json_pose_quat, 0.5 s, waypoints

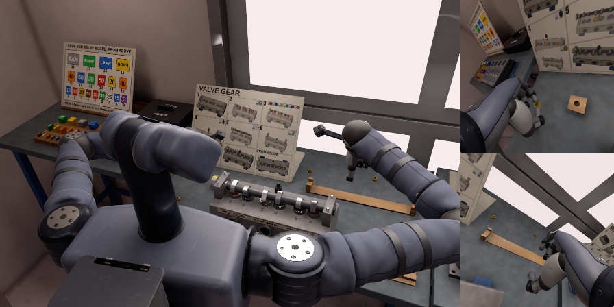R 555 -346 166, -1 1 -100, 95 -31 -1, 33, tips 16 12 114, 16 77 109, 6 44 74, -10 40 66, -22 39 60. L 582 172 90, 1 -1 -100, -80 -60 0, 2, tips 18 -34 106, 19 -58 108, 6 -45 63, -10 -42 56, -22 -42 51. Base. Camera -350 -263 874, 78 25 -58, 25 -97 -8
{"right": {"position": [0.555, -0.346, 0.166], "rotation": [0.007, -0.808, -0.589, -0.002], "gripper": 0.033, "thumb": [0.016, 0.012, 0.114], "index": [0.016, 0.077, 0.109], "middle": [0.006, 0.044, 0.074], "ring": [-0.010, 0.040, 0.066], "little": [-0.022, 0.039, 0.060]}, "left": {"position": [0.582, 0.172, 0.090], "rotation": [0.002, 0.894, -0.447, 0.004], "gripper": 0.002, "thumb": [0.018, -0.034, 0.106], "index": [0.019, -0.058, 0.108], "middle": [0.006, -0.045, 0.063], "ring": [-0.010, -0.042, 0.056], "little": [-0.022, -0.042, 0.051]}, "base": [0.000, 0.000, 0.000]}

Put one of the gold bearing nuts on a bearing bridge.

{"right": {"position": [0.657, -0.397, 0.101], "rotation": [0.007, -0.806, -0.592, -0.006], "gripper": 0.017, "thumb": [0.016, 0.021, 0.106], "index": [0.017, 0.067, 0.107], "ring": [-0.010, 0.041, 0.066], "little": [-0.021, 0.039, 0.060]}, "left": {"position": [0.533, 0.078, 0.162], "rotation": [0.002, 0.838, -0.545, 0.002], "gripper": 0.000, "thumb": [0.019, -0.037, 0.104], "index": [0.019, -0.054, 0.105], "ring": [-0.010, -0.041, 0.058], "little": [-0.021, -0.041, 0.052]}, "base": [0.000, 0.000, 0.001]}
